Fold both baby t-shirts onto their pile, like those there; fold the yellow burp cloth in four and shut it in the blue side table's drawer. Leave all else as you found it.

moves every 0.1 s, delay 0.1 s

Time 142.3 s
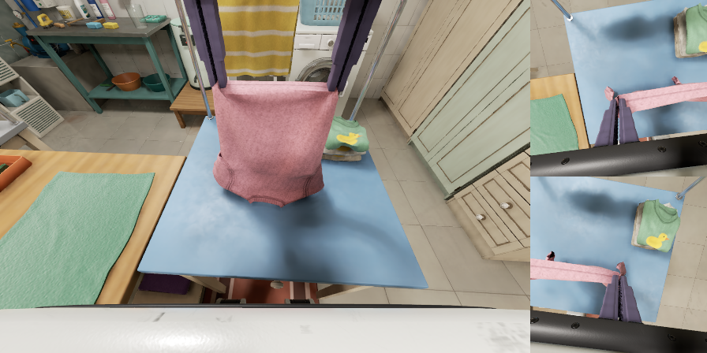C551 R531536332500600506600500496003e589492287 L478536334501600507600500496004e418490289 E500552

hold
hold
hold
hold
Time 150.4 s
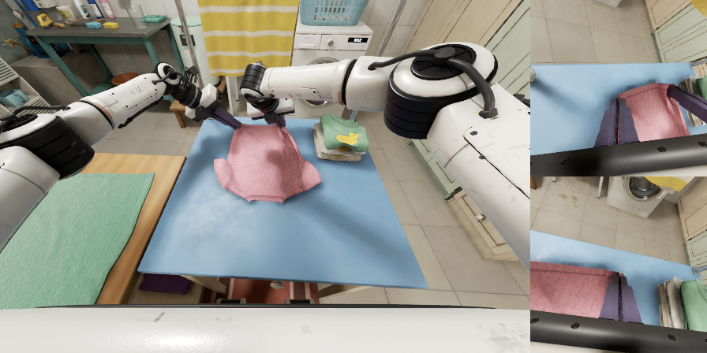C551 R514597389531577555595471487002e549525304 L474601391562574526578439487004e416544300 E500552

R495507500502501495500
R496508500502501495500
R497507500502501495500
R498504500
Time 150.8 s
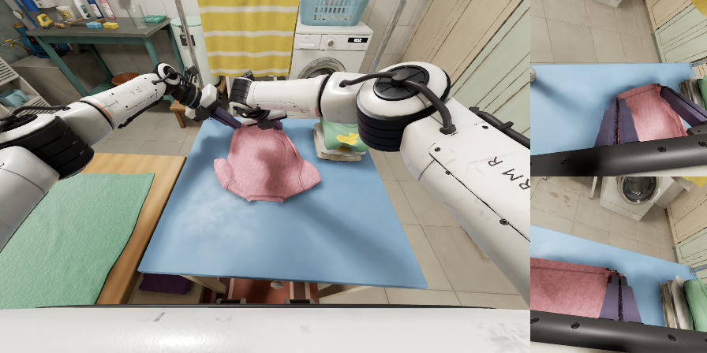C551 R512600389539573557592463484002e541530303 L474601391562574526578439488004e416544300 E500552

R499502500500500499500
hold
hold
hold
R503500500499499503500 L500500500501500503500
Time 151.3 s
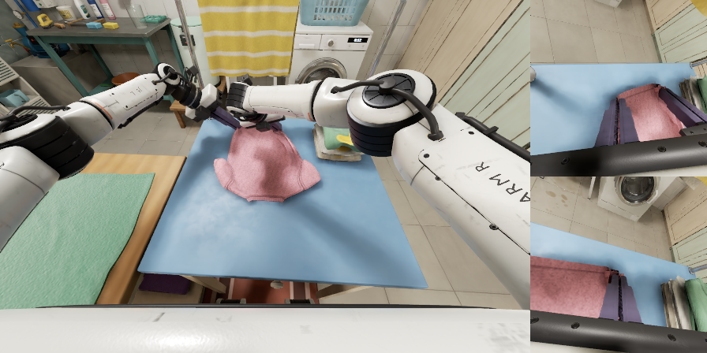C551 R512600389540572557591462484002e538531302 L474601391562574526578439488004e416544300 E500552

R505500500498499506500 L500501500501499505500
R507501500497499508500 L500500501501498507500
R507501500496498509500 L499501501502498509500
R508501500496497510500 L499501500502498510500
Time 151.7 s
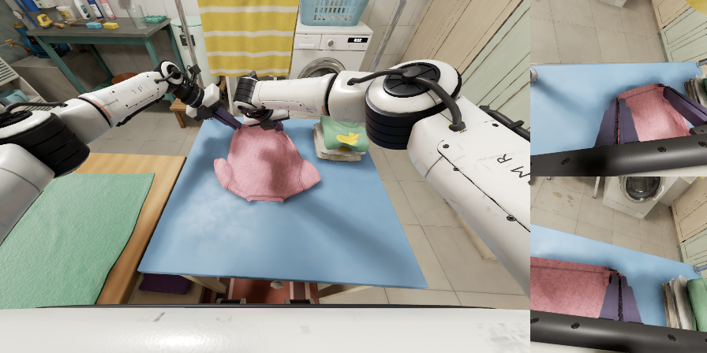C551 R514601389533576555594469486002e545529304 L474601391556578528583445488004e415542300 E500552

R509501499496497511500 L500500500503498510500
R510501500495497512500 L501500499503498510500
R510501500495497512500 L500500500502498510500
R510501500496497512500 L499501500502498510500
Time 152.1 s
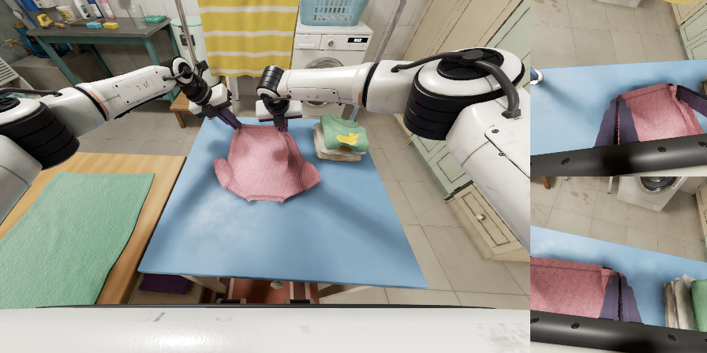C551 R518601389518584551598484492002e559526305 L474601391542584533590459489004e415538300 E500552

R510502500496497512500 L500501500502498510500
R509501499495497512500 L500500500502497510500
R508501499495497512500 L500500500502498509500
R508501500496498511500 L500501500502498508500
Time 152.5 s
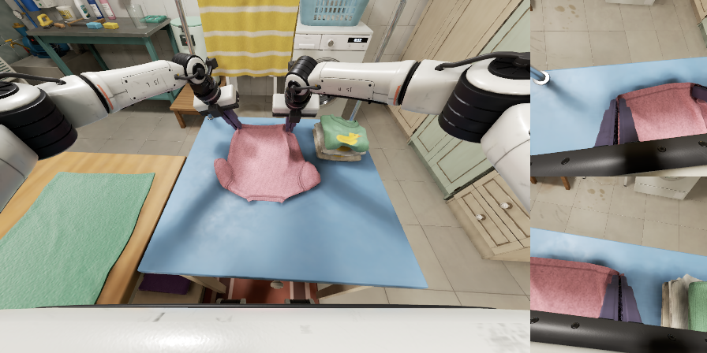C551 R522601389500589546600502497002e573527304 L474602391528589537596474491004e418533301 E500552

R508501501497498509500 L500501500501498506500
R505501500498499505500 L500500500501499504500
R501500500500500502500
hold
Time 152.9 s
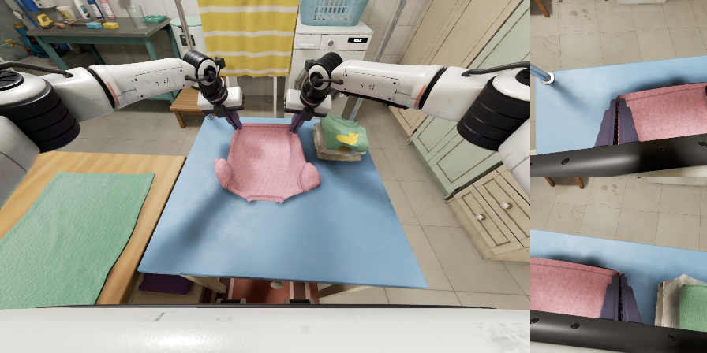C551 R525602389486590541599515500002e580530303 L473602391518590540598483493004e420531302 E500552

hold
hold
R503500500499499503500 L499500500500500500508
R504500500498498505500 L499501500501500501520
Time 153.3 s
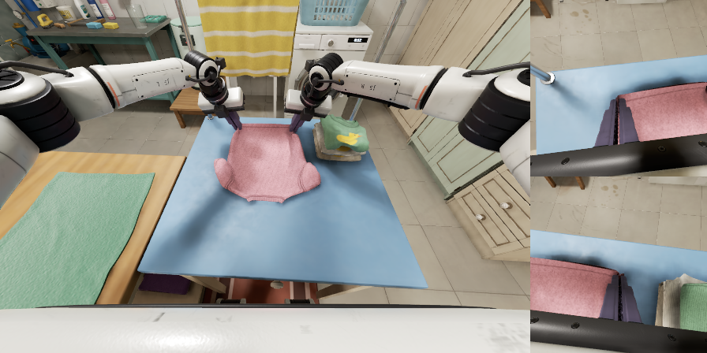C551 R525602389486590541599516500002e580530303 L474602391518590540598483493004e420531302 E500552

R503501500498499504500 L499501500501500502500
L499499499501500503522
L498492495501502503500
L498484490501504502507
